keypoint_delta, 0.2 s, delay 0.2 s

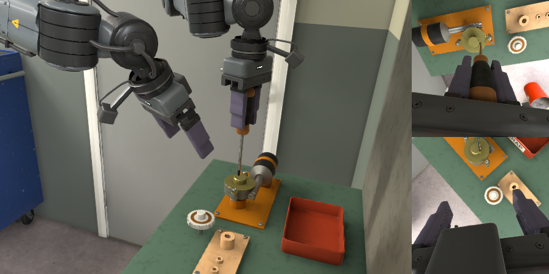R -22 258 589, 41 85 31, 61 0 -79, 94. L 85 242 658, 1 100 0, -66 1 -75, 28. Base. Camera 461, 2 40 92, 100 -5 0

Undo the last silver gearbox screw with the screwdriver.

R500500500498500503503500496 L518500545513499526483500475 B500500500
